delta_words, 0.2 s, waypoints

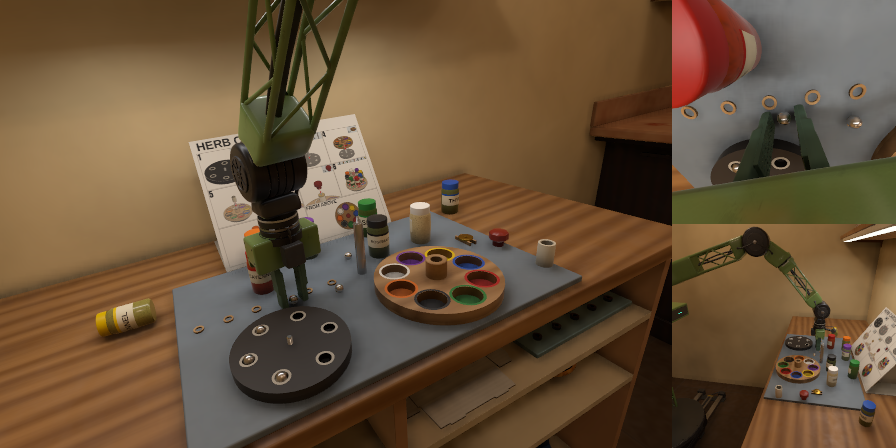R -112 360 518, 0 100 0, 84 0 54, 27. Base. Camera 372, -4 39 92, 99 11 0

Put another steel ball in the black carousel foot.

R right 0 tipaway 0 B500500500
